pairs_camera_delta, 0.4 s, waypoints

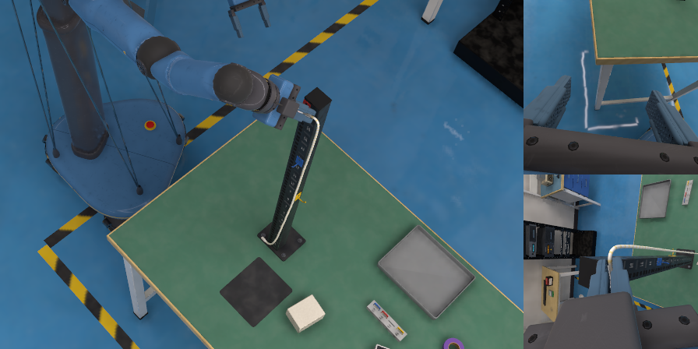R 93 -127 1509, 66 19 73, -41 90 14, 7. L -26 -485 2396, 33 91 26, -86 40 -32, 94. Base. Camera 2062, 10 -47 -88

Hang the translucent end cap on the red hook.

R: position x=+0 y=+1 z=+2 rotation rx=+0.0 ry=-0.1 rz=+0.0 grip=-7 | L: position x=+0 y=+0 z=+0 | base forward=+0 left=+0 turn_left=+0.0
